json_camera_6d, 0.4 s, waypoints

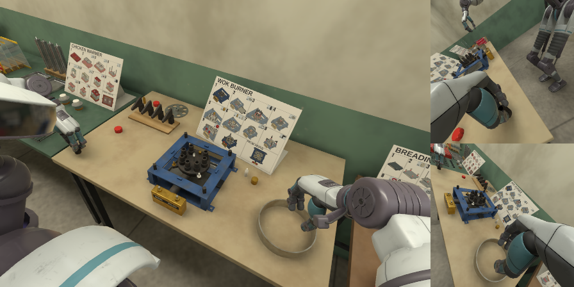R 223 184 603, -6 74 67, -14 -67 73, 36, tips 21 30 153, 33 87 155, 9 86 154. L -597 7 991, -6 73 68, -89 -35 30, 10, tips 22 -42 153, 34 -72 155, 9 -73 155. Base. Camera 768, 6 -73 -68
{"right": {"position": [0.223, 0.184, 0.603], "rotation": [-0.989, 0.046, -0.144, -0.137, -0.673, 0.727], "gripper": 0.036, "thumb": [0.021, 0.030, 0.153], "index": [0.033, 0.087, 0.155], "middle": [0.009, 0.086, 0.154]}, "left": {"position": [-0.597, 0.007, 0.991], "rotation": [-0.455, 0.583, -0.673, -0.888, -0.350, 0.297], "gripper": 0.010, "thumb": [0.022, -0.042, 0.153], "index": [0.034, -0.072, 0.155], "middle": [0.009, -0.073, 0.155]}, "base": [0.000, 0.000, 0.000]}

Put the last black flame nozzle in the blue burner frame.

{"right": {"position": [0.223, 0.184, 0.603], "rotation": [-0.989, 0.046, -0.144, -0.137, -0.674, 0.726], "gripper": 0.037, "thumb": [0.021, 0.029, 0.153], "index": [0.033, 0.087, 0.155], "middle": [0.009, 0.086, 0.154]}, "left": {"position": [-0.590, -0.057, 0.933], "rotation": [-0.320, 0.630, -0.707, -0.945, -0.266, 0.191], "gripper": 0.000, "thumb": [0.023, -0.053, 0.149], "index": [0.033, -0.067, 0.153], "middle": [0.008, -0.067, 0.152]}, "base": [0.000, 0.000, 0.000]}
